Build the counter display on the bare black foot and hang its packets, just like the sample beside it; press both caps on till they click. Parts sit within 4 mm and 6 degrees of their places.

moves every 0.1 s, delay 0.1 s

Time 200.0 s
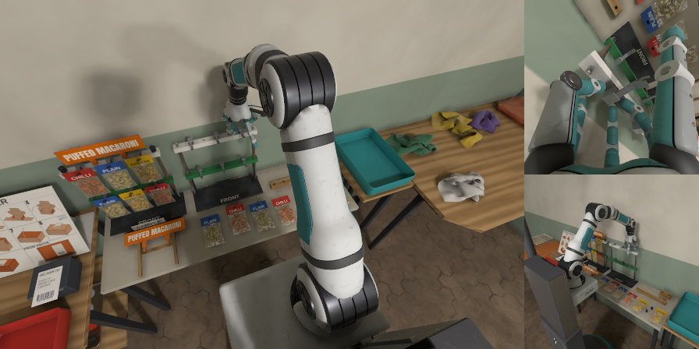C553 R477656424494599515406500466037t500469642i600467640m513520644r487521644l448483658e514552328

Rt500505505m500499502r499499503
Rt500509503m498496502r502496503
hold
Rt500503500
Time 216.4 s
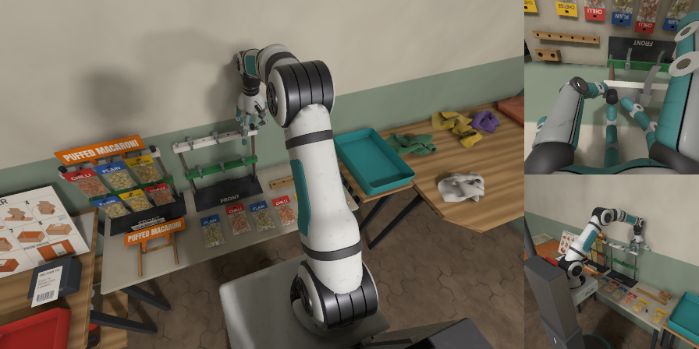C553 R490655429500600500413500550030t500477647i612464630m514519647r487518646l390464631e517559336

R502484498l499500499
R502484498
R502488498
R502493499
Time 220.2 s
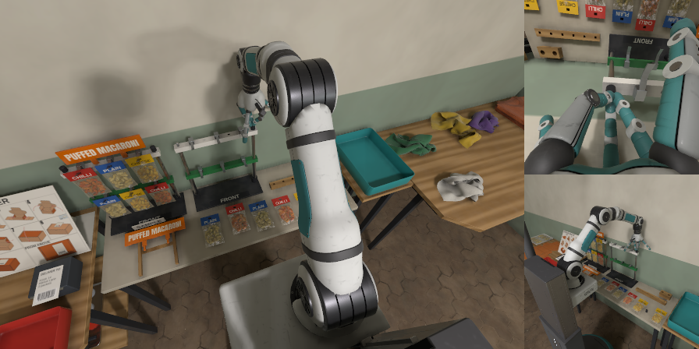C553 R490652431499600503413497550000t500495646i606466635m506504651r493506648l393465634e517558337

R502498498
R502488496
R502483495l499500499
R503483495t500506496r507494495l499500499
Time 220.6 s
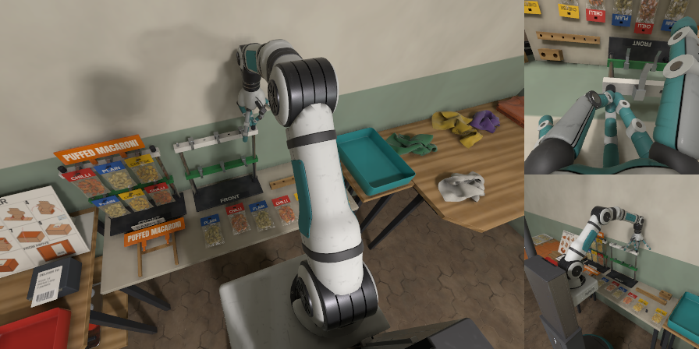C553 R490648428500600500413500550000t500495647i607465634m506505651r494506649l392464634e518556333

R502490496t500507496m491492495r507493495
Rt500508495i499501500m491491494r508492494l501501501
Ri499501501m490490493l502501502
Rt500510494m490489493r509491493l503501502
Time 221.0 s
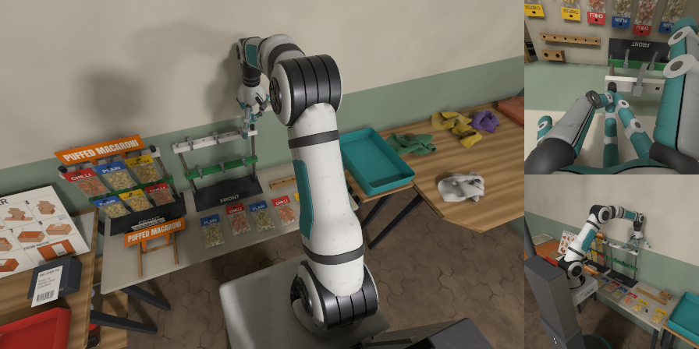C553 R491645427500600500413500550000t500495646i607465634m506504650r494506648l392465633e518555333

Ri499500501m489489493l502500501
Rt500503498i494502505m494496497r506496497l506502505
Rt500502498m494497497r505497497l506502504
Rl505502503
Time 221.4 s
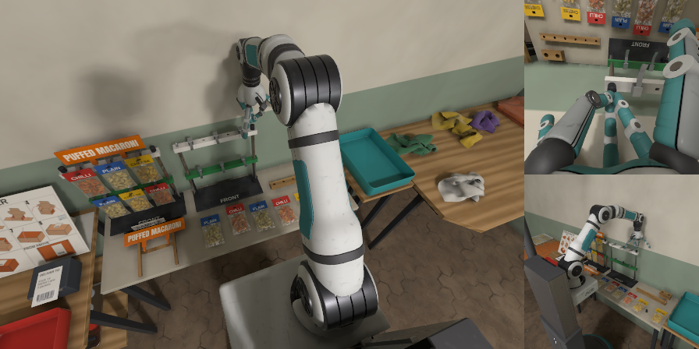C553 R491646427500600500413500550000t500495646i605466636m506504650r494505648l395466636e518555332

Ri499500500m494496497r505497497l500500499
Ri502499499l499500499
R502498497t500502498m494497497
R506494487t500497500i505499497m497501499r502501498l497499498
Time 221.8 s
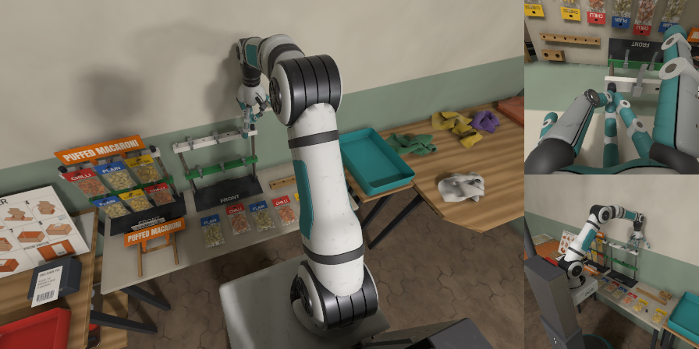C553 R491646427500600500413500550000t500494646i602467638m506505651r494506648l399467638e518555332

R511494478500499500500t500488501i507498494m503509499r497508499l493498495
R520505474500496500500t500484501m507514498r494512499l489496492
R528521477500493500500m509516499l492497494
R533532481500491500500i503499497m506509498l495498495
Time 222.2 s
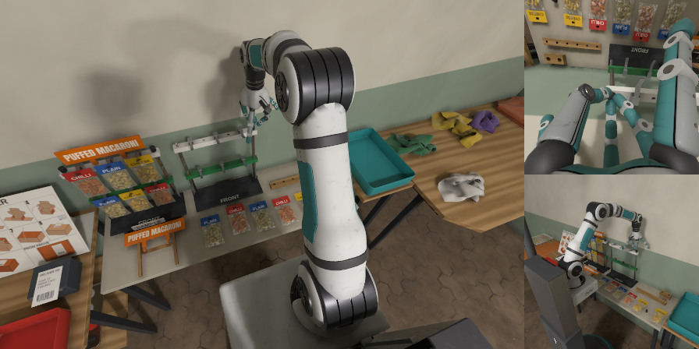C553 R495645420500600501412500547012t500485646i607465635m507510649r492511647l393465634e521549326

R534536484500490500500
R534537485500490500500r499501500
R534537485500490500500m500500499l496499497
R533537484500490500500l496499496
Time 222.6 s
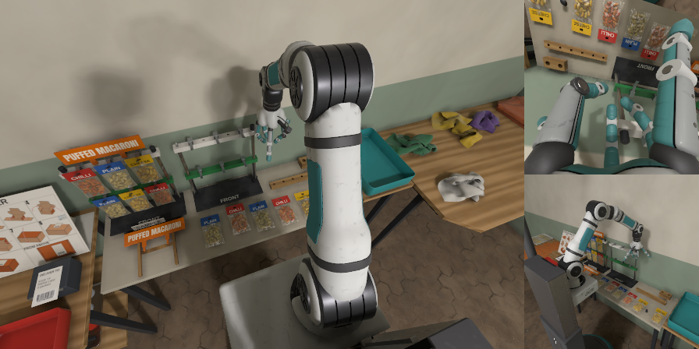C553 R511663412499600500405499532029t500478647i606466636m513518647r488517647l391464633e527548326

R533537484500490499500t500501500i505498496m499499500
R534537485500490499500l499500499
R534538485500490500500
R533537484500491500500i504499497
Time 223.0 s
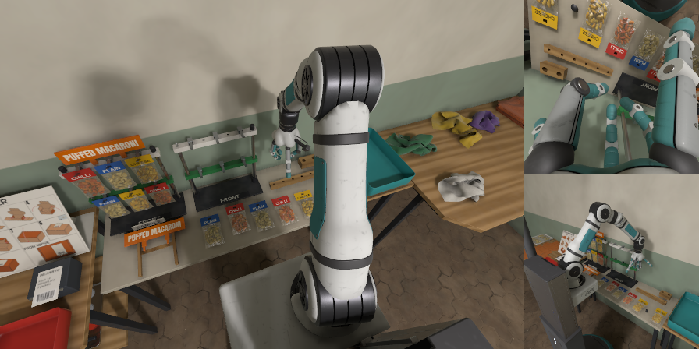C553 R526680406500600500401500517028t500479647i608465634m513518647r487517647l387463629e532550330

R533537484500491500500i504499496
R533537485500490500500
R533537485500490500500
R533537484501490499500
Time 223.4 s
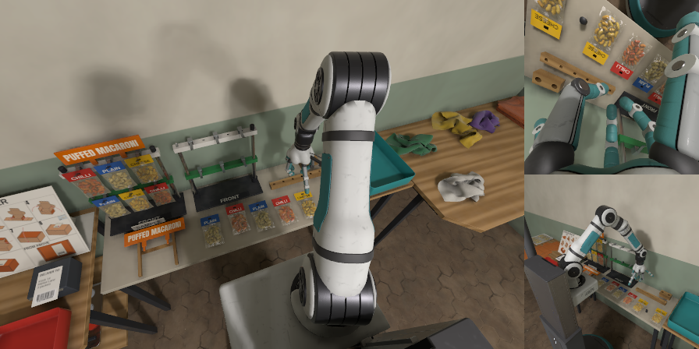C553 R538694400499600500400499504027t500479647i611464631m512518647r487517647l387464629e537554334

R533537484501490499500
R533538484500490500500
R532537485500490500500
R532536486500490499500
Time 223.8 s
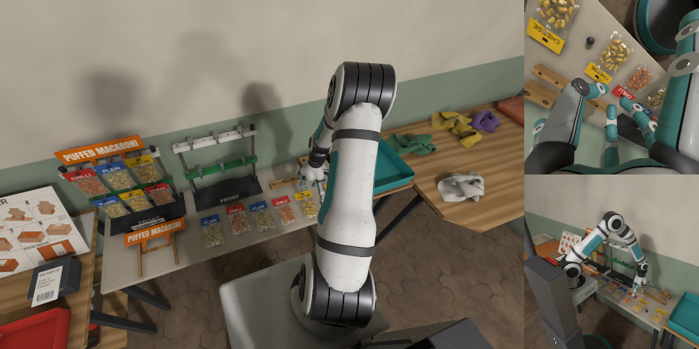C553 R554714393499600500401499487027t500479647i612464629m512517647r487517647l387464629e548565342

R528535488500491499500
R518532495500494500500
R508527502501497500500
R501520505
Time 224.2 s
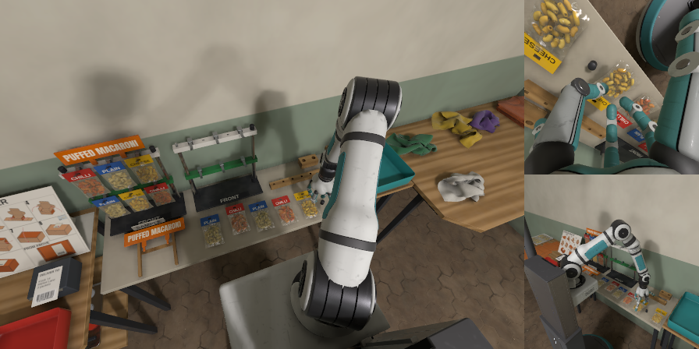C553 R564729390499600500403499476027t500479647i612464629m512517647r487517647l387464629e554575348

R498512505
R498505503
hold
hold
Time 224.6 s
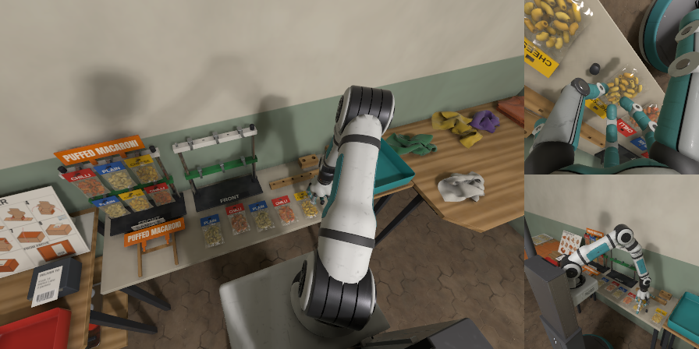C553 R564734392499600500403499475027t500479647i612464629m512517647r487517647l387464629e554579350

hold
hold
hold
R499498499
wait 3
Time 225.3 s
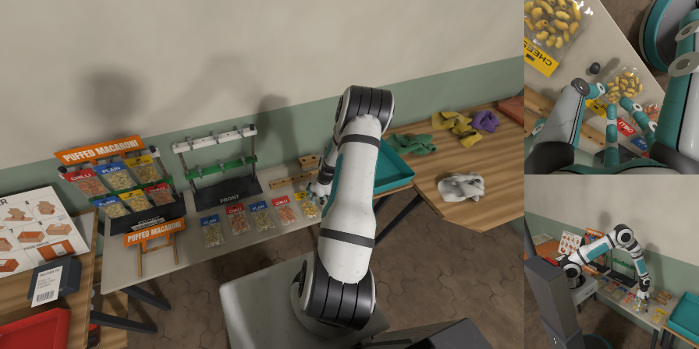C553 R564733392500600500403500475027t500479647i612464629m512517647r487517647l387464629e554578349

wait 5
R509501503
R519503507
R524506509
R522510509
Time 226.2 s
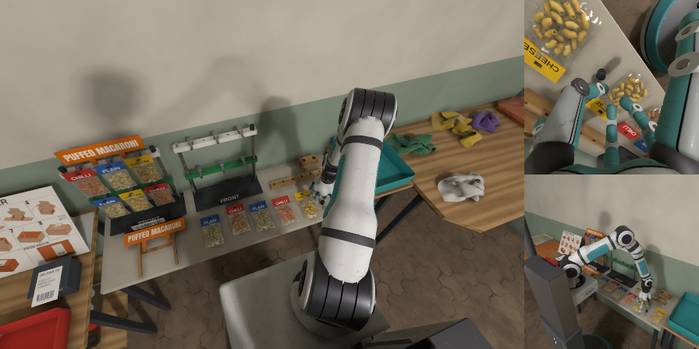C553 R569734394499600500403500475027t500479647i612464629m512517647r487517647l387464629e556580350

R513516506500501499500
R505519503
R500517501
R499513500
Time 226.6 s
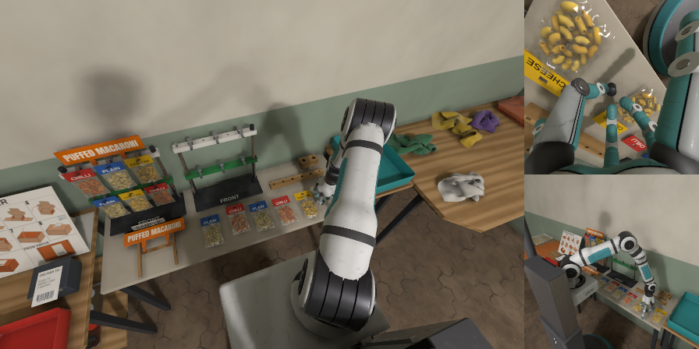C553 R574742397500600500403500476027t500479647i612464629m512517647r487517647l387464629e560588352

R499510499
R500508499
R500504499
hold
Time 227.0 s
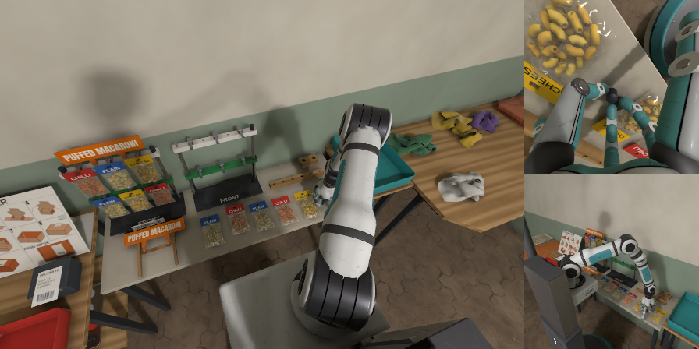C553 R574747397500600500403500476027t500479647i612464629m512517647r487517647l387464629e560593353

R500499499
hold
Rt500502500m499498500r501498500
Rt500505500m497495500r503495500
hold
Rt500505500m496495499r504495499
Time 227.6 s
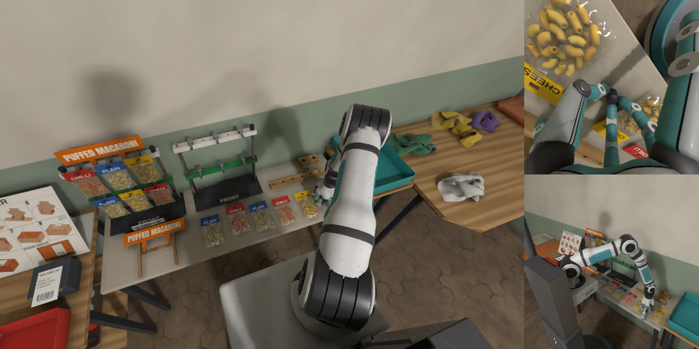C553 R574747397500600500403500476021t500482647i612464629m511515647r489515647l387464629e560593353

Rt500505500m497495499r504496499
Rt500509495i499500501m495493495r505493495l501500501
Rt500525481i496501504m486480484r514481484l505501504
Rt500536467i494502505m479471471r520472472l506502505
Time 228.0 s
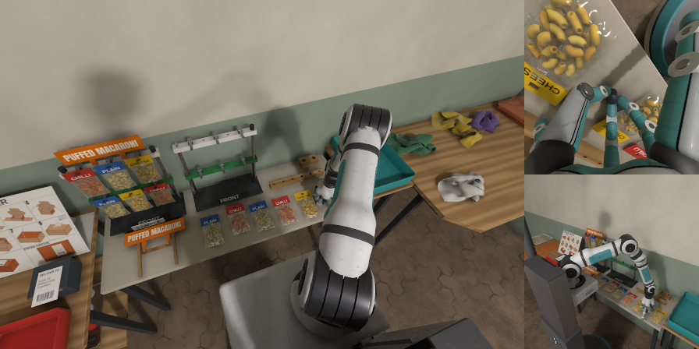C553 R574747397500600500403500476014t500485647i612464630m509512647r491512646l388464629e560593353

Rt500534469i494502505m480473473r519474474l506502505
Rt500536465i494502505m477470468r521471469l506502505
Rt500536465i494502505m476469466r522469468l506502505
Rt500536465i494502504m476468465r522469467l506502504
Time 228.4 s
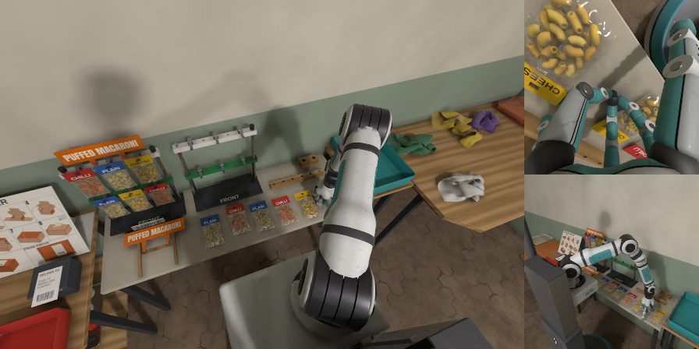C553 R574747397500600500403500476011t500488644i605466636m509511646r492511645l396466636e560593353

Ri494502504l506502504
R500497499i494502504l506502504
R500487498i493502504l507502504
R500475496i493502504m475469464l507502504
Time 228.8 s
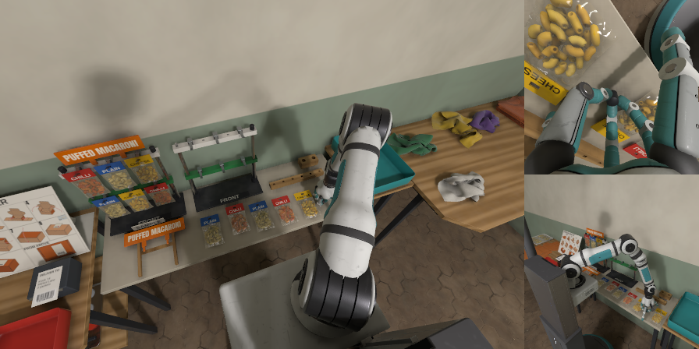C553 R574746397500600500403500476011t500488644i598468641m509511646r492511645l402468640e560592353

R502466489l506502503
R500463482i496502502l506502503
R485463484500503500500
R467464490500505500500
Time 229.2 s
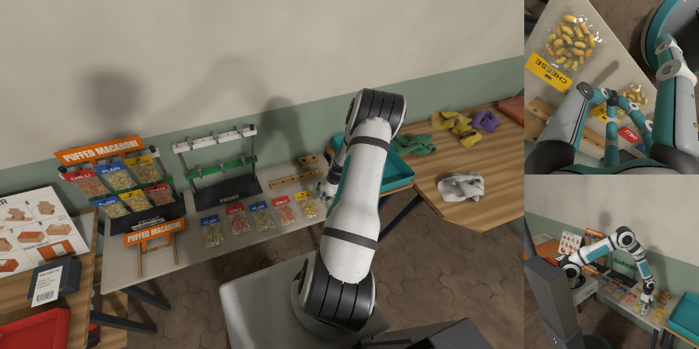C553 R572729392500600501402500478011t500488644i591471644m509512646r492511645l410471645e558576347

R457466494499506500500i498501501r522469466
R455467495499506501500
R455467495500506501500
R455467496500507500500
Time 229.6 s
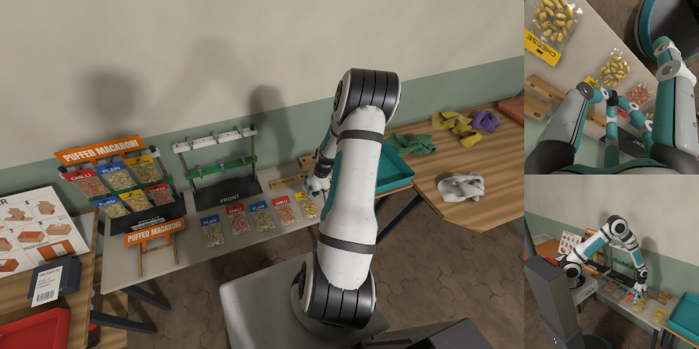C553 R553715389500600500401500487011t500488644i590471645m509512646r492511645l411471645e546562341

R455467496500507500500
R455467496500506501500
R456467496500506501500t500535466m475469464r523469466
R456468496499506501500
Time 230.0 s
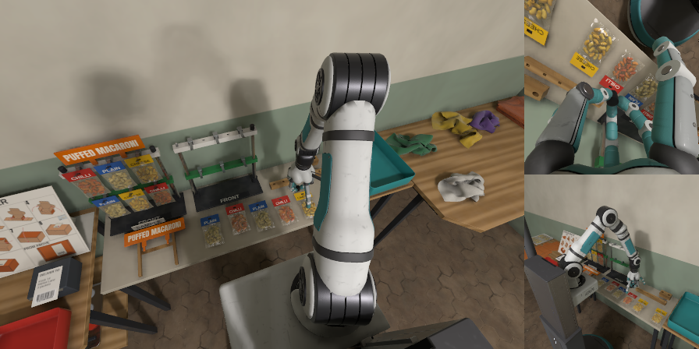C553 R536702388500600501400500496011t500488644i590471645m509512646r492511645l411471645e537554334

R456468496499506501500
R456467496500507501500
R456467496500507500500
R456467496500506500500
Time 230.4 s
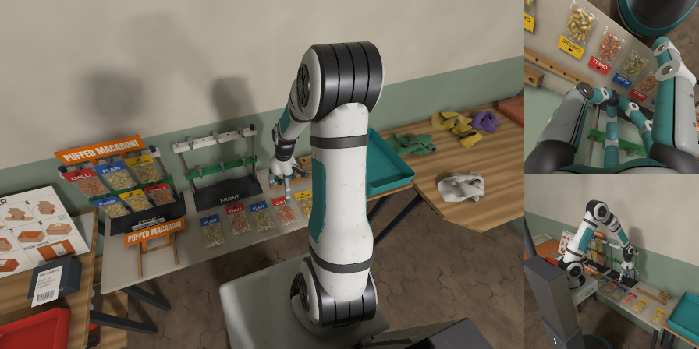C553 R516688386500600501400500506011t500488644i590471645m509512646r492511645l411471645e528546324

R456467496500506501500
R456468496500506501500
R456468496499506501500
R456467496499506501500
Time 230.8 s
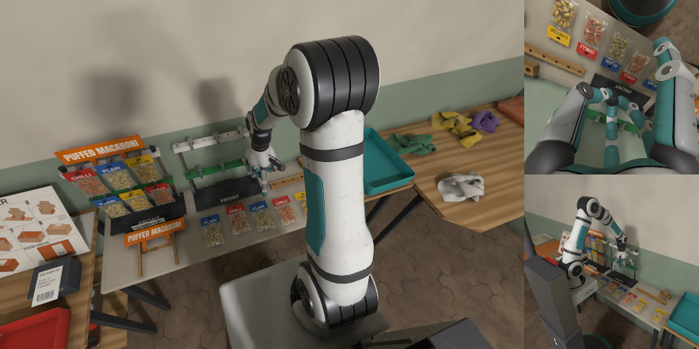C553 R496674384501600501401501515011t500488644i590471645m509512646r492511645l411471645e522541315

R457467496500507501500t501535467m474469463
R457468496500507501500
R456468498500506501500
R455469500500506500500
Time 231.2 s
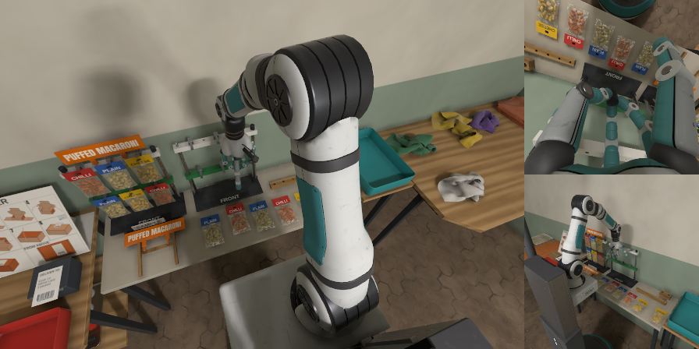C553 R474658382500600501404500526011t500488644i590471645m508512646r492511645l411471645e516539308

R454472503500507500500
R453475507500507501500
R452479511500506501500
R452483515500506501500
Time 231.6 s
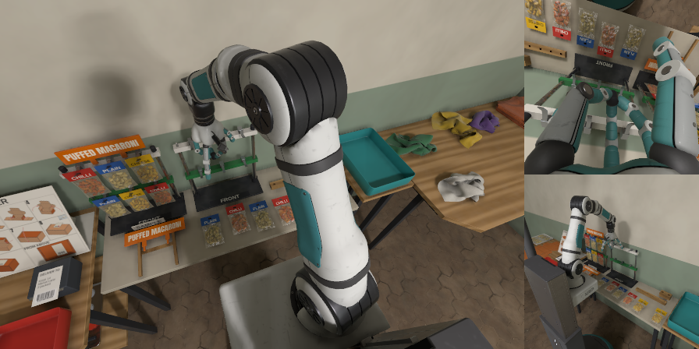C553 R456648384500600501406500535011t500488644i590471645m508512646r492511645l411471645e511541309

R452487520500507501500
R453489523500507501500
R454491524500506501500
R456493524500506501500
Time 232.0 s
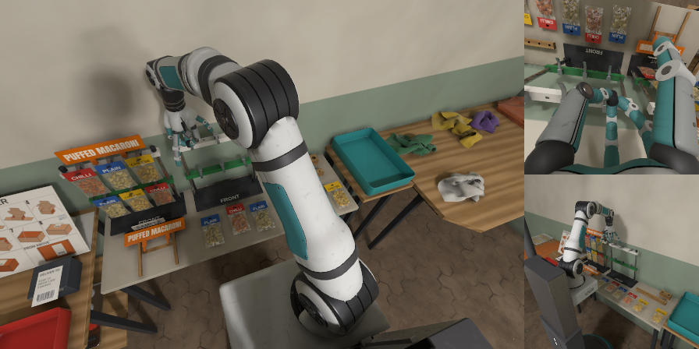C553 R434643393500600500410500544011t500488644i590471645m508512646r492511645l411471645e499551317

R466501522
R477509519501503501500
R489512514t501535468m474468462r524469465
R496510509
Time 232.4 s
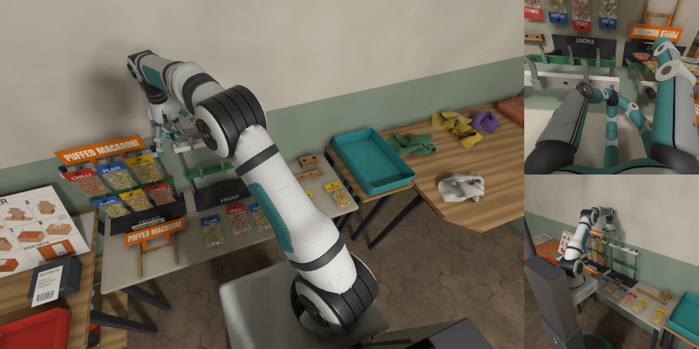C553 R420645402500600500413500550011t500488644i590471645m508512646r492511645l411471645e489566326

R500505504
hold
hold
hold
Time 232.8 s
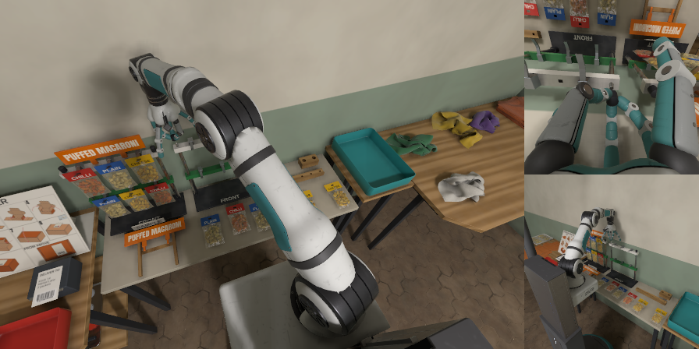C553 R419648404500600500413499550011t500488644i590471645m508512646r492511645l411471645e487569328

hold
R503499499
hold
hold
hold
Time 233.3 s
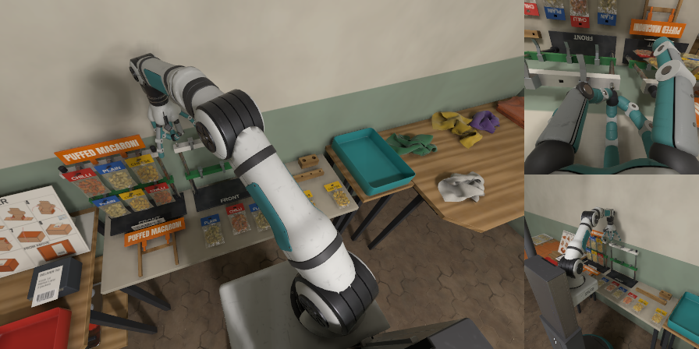C553 R420648404500600500413499550011t500488644i590471645m508512646r492511645l411471645e487569328

Rt501534469
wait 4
R502504499
R501509498
R501509498t501534469m473469461r525469465
R501506498
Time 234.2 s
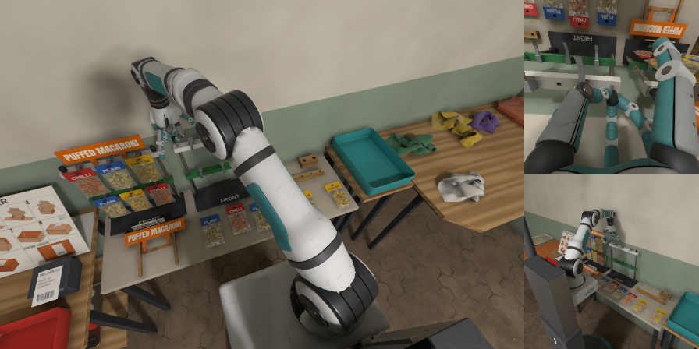C553 R420651403500600500413500550011t500488644i590471645m508512646r492511645l411471645e487569328

R502505499
R502504499
hold
R501500499
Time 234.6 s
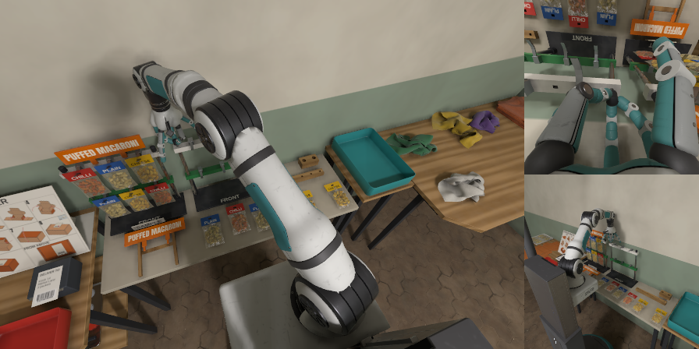C553 R420653403500600500413499550011t500488644i590471645m508512646r492511645l411471645e487570328

hold
hold
R502503499
R502506499
R502505500
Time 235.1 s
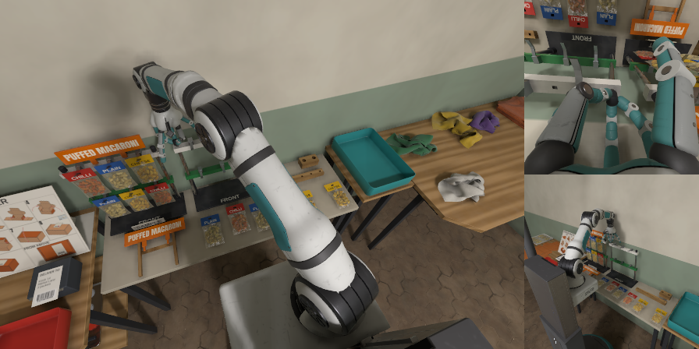C553 R420654403500600500413499550011t500488644i590471645m508512646r492511645l411471645e487570328

hold
hold
Rt501534470r525469464
Rt501527479m478474473r521475475
Rt500510494m491490493r508490493
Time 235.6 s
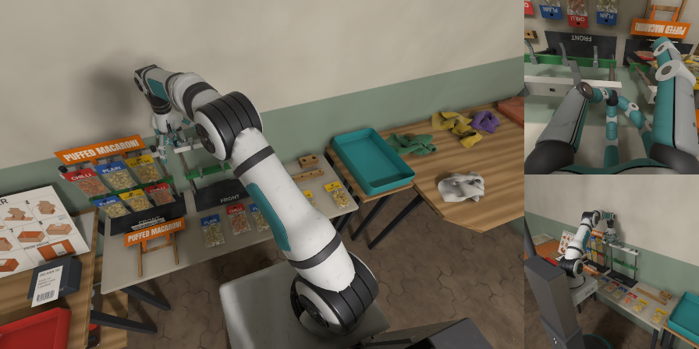C553 R420655404500600500413499550011t500488644i590471645m508512646r492511645l411471645e487570328

Rt500500499m499500500r500500501
Rt500500499m500501500r500501500
Rt500501499r500501499
Rt500501499m500501499r500501499
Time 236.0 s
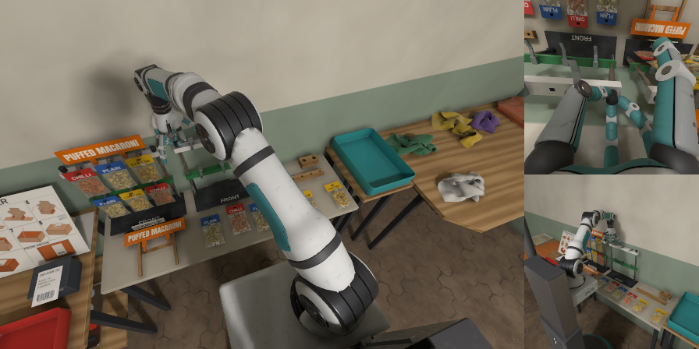C553 R420655404500600500413499550016t500485645i590471645m510513647r491513646l411471645e487570328

Rt500498499m501502499r499502499
Rt500494500i508497496m503505499r496505500l492497496
Rt500492501i513495492m504506500r496506500l487496492
Rt500494502i513495492m503504501r497504501l484495490
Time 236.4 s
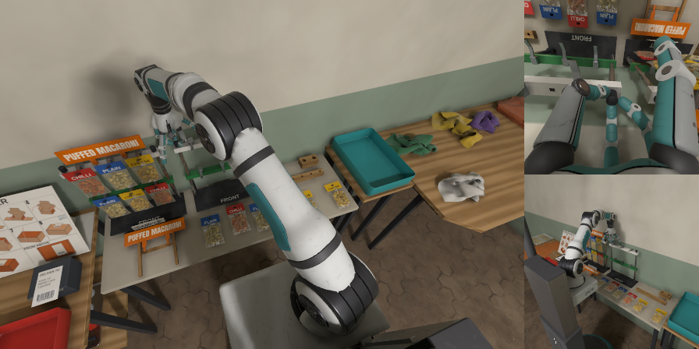C553 R420655403500600500413499550023t500481644i593470643m511516645r489516646l408470644e487570328

Rt500498502i513496491l487496491
Ri511496491l490497493
Ri509497493l492498494
Rl494498495
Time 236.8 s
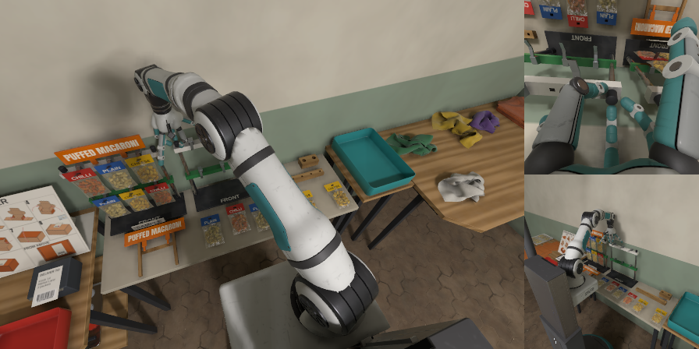C553 R420655403500600500413499550030t500478647i609464632m514519647r487519646l390465632e487570328

Rt500499500i503499497
R501497499
R502491498
R503484498
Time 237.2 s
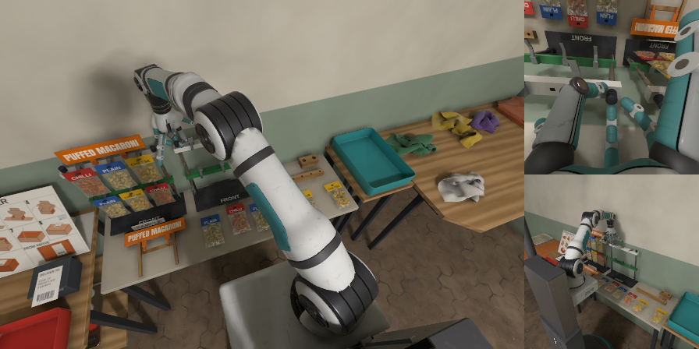C553 R420655403500600500413499550031t500477647i612463630m514519647r487519646l387463629e487570328

R503483499
R502487499
R502493499
hold
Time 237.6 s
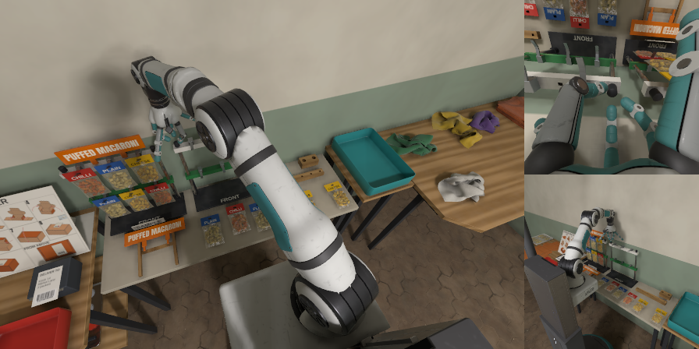C553 R420649403500600500413499550031t500477647i612463629m514519647r487519646l387463629e487568328

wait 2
Rt500504500m498497500r502497500
Rt500505500m497496500r503496500
Rt500505500m497496500
Rt500505500m497495500r503496500
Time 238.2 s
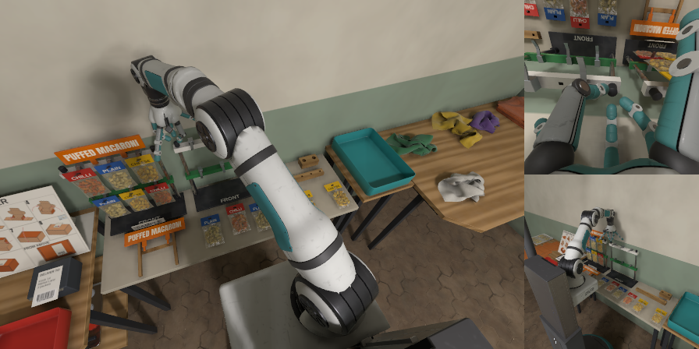C553 R420649403500600500413499550023t500481647i612463629m511516647r489516647l387463629e488568327

Rt500505500m497495500r503496500
Rt500505500m497495500r503496500
Rt500505500m497495500r503496500
Rt500505500m496495500r503496500
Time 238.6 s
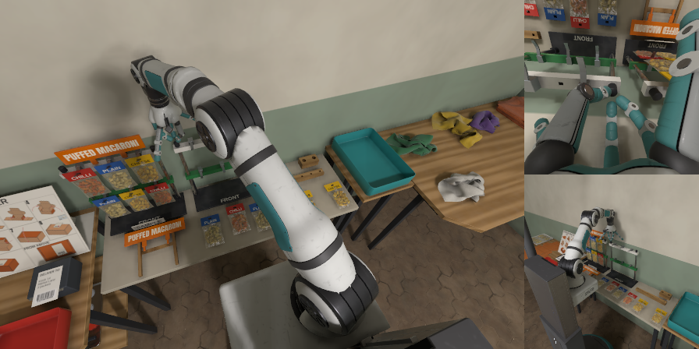C553 R420649403500600500413499550013t500486647i612463629m509512647r491512647l387463629e488568327

Rt500505500m496495500r503495500
Rt500505500m496495500r503495500
Rt500505500m495494501r505494501
Rt500502499r505494501
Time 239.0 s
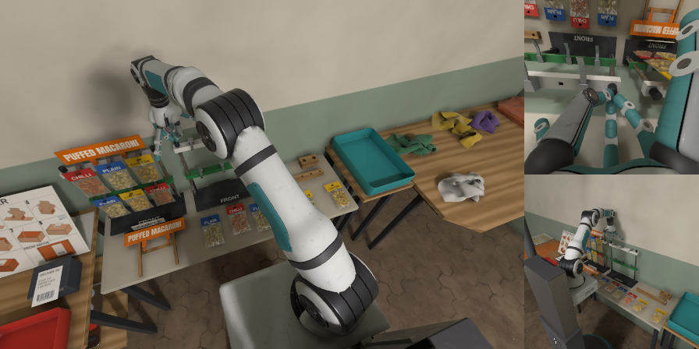C553 R420649403500600500413499550002t500493647i612463629m506506649r493507649l387463629e488568327

Rt500513492i498501502m489487493r510489491l501500501
Rt500528478i496501503m479473479r519477476l504501503
Rt500534471i494502505m475469471r522474469l508502507
Rt500527478i494502505m478474477r519479477l506502505
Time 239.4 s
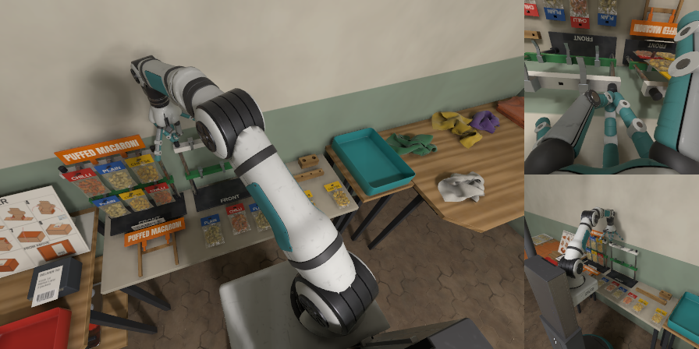C553 R420649403500600500413499550000t500496645i610464631m505504650r494504648l390464632e488568327

Rt500519485i494502505m482480483r515484484l506502505
R501501499t500513490i494502505m486485488r511488488l507503506
R501506499t500507495i494502504m490491493r508493493l509503507
R502510499t500500499i494502504m495497497r504499497l509503506
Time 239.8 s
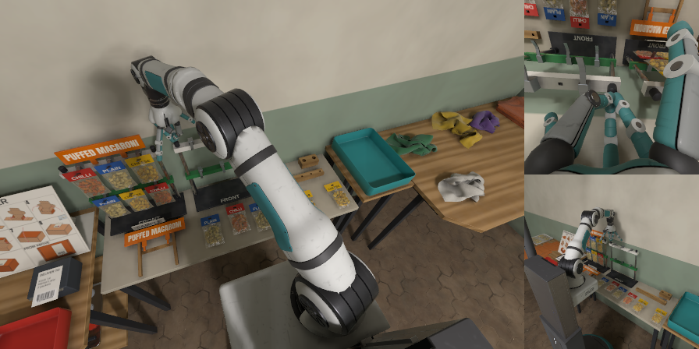C553 R420650403500600500413499550000t500497645i603466637m505504650r494505647l399467639e487568328

R502511498t500499500i494502504m496498498r504500498l502501501
R503512498t500499499i495502503l495498496
R503516498t500501499i500500501m493495497r505496497l490497493
R503520499499500499500t500502499i505498497m493495496l488496491
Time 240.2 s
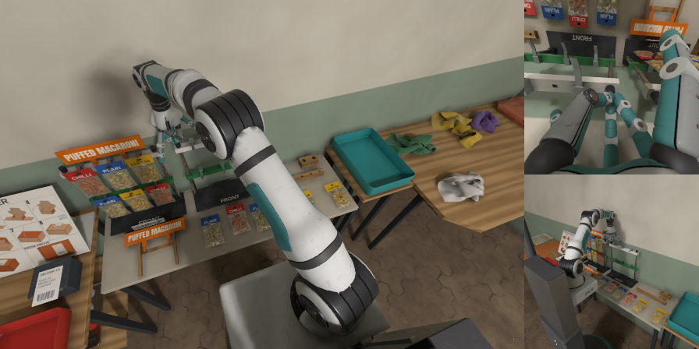C553 R420652404499600501413498550000t500496643i597469641m506505650r493507647l405469643e487569328

R503524498i508498495m493494496r506495497l489496491
R503526498i507498495l491497493
Rt500502500
Rt500503500i504499497r506494496l494498495
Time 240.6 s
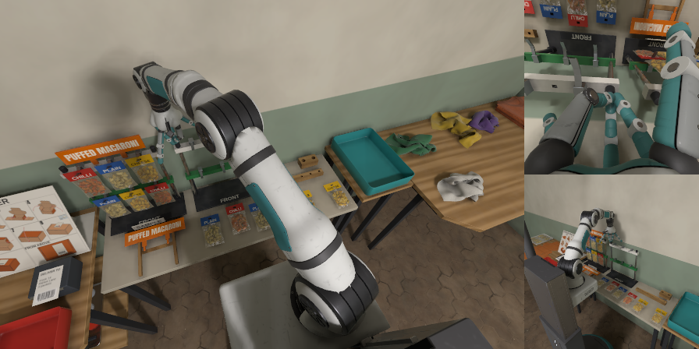C553 R419652404498600502413498550000t500497643i605466636m506505651r493507648l394465635e486569329

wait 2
Rm492492495
R503521499
R503511500
R502501500
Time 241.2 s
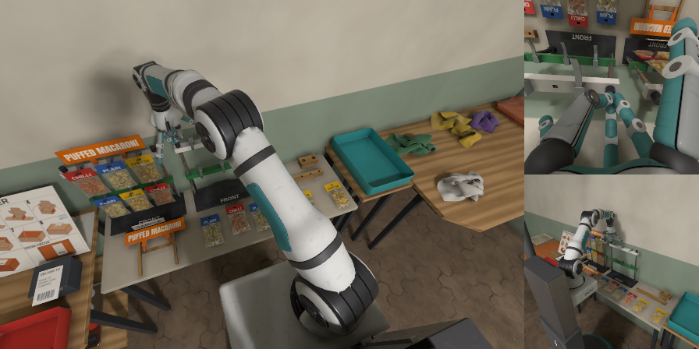C553 R419652404499600501413499550000t500497644i607466634m506505651r493507648l392465634e486569329

R502491499
R503484496
R504481495t500504498
R504486495t500505498m492492495r507493495
